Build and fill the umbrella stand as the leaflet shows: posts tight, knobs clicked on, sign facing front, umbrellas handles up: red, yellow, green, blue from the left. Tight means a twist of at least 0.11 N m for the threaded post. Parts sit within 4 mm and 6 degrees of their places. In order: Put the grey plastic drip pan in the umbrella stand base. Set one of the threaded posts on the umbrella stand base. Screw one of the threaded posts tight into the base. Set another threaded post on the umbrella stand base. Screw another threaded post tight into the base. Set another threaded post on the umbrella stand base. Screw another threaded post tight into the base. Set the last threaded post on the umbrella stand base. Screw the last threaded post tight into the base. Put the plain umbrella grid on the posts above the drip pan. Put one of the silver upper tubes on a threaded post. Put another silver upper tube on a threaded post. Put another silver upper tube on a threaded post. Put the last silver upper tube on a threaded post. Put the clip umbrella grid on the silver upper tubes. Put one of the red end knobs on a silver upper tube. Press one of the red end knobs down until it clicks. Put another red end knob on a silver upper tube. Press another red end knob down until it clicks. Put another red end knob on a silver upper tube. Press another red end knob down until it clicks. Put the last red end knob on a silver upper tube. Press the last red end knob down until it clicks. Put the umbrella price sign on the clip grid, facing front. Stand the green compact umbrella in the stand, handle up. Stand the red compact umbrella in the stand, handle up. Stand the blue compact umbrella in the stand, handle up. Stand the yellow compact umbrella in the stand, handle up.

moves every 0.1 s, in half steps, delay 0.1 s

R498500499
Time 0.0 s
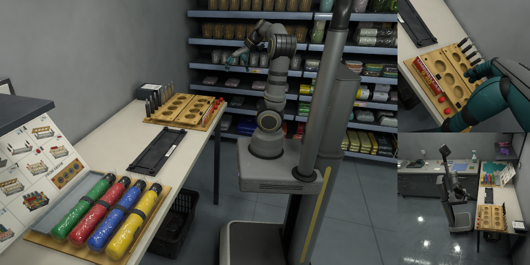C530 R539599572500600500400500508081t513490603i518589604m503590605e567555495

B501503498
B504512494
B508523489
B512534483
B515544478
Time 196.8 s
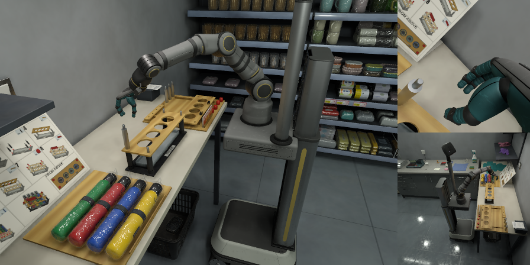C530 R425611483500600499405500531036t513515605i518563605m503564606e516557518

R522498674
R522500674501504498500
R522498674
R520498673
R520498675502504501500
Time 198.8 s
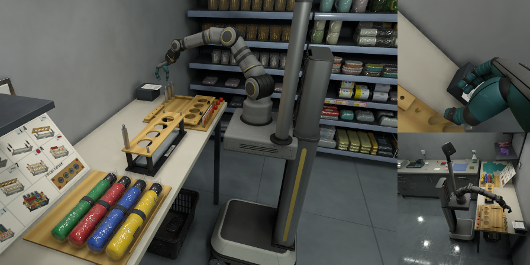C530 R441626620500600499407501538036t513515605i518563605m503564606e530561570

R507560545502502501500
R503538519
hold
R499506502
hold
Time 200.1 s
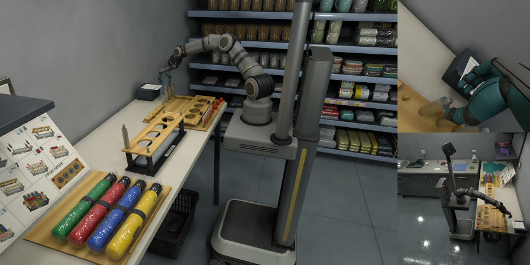C530 R442635628500600500408500539036t513515605i518563605m503564606e528569576

hold
hold
R500526500
R502552501
R502572501
R500572500
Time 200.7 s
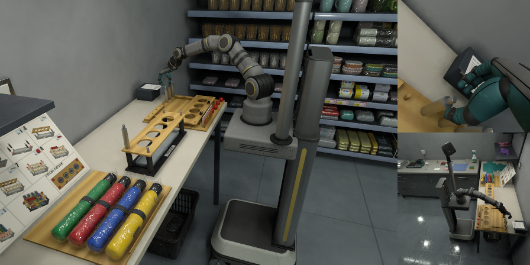C530 R442639628500600500408500539036t513515605i518563605m503564606e528570576

R500550500
R500528500
hold
Rt500504500i500497500m500497500
Rt500506500i500495500m500494500
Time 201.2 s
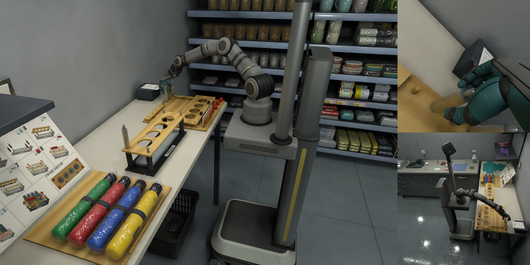C530 R442648628500600500408500539036t513515605i518563605m503564606e527574578

Rt500506500i500495500
Rt500505500i500494500m500494500
Rt500505500i500494500m500494500
Rt500505500i500494500m500494500
Rt500504500i500494500m500494500
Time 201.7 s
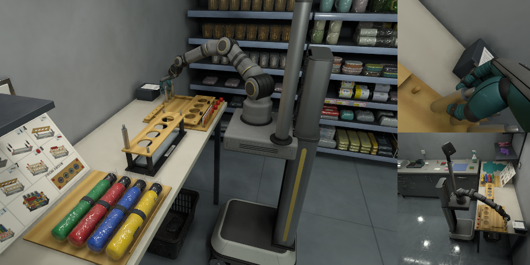C530 R442648628500600500408500539021t513523605i518556606m503556606e527574578

Rt500505500i500494500m500494500
Rt500500499i500499500m500494500
Rt500504499i500497499m500499499
Rt500509498i500494498m500499499
Rt500512497i500493498m500499498
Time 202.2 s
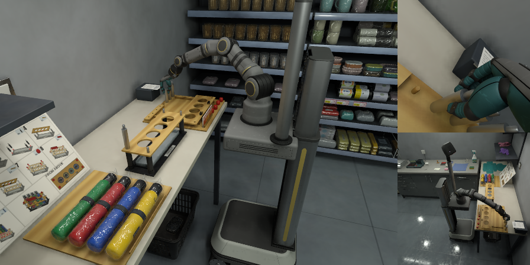C530 R442648628500600500408500539015t513523605i518552606m503550606e527574578

Rt501510497
Rm500496499
Ri499493498m500496499
Rt501510498i499492498
hold
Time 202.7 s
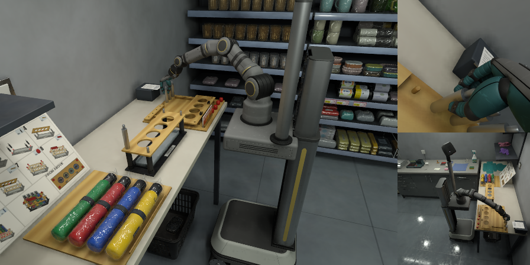C530 R442648628500600500408500539013t513525604i518552606m503550606e527574578

hold
Rt501511497
R500484500i499492497
R500458500
R500426494
R501398480t502512496
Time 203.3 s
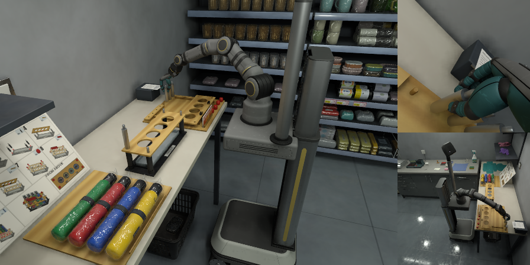C530 R442645628500600500408500539013t513525605i517551606m503550606e527573578

R502392453
R503398418i500491497m501496498
R504420383
R503446358
R503466341
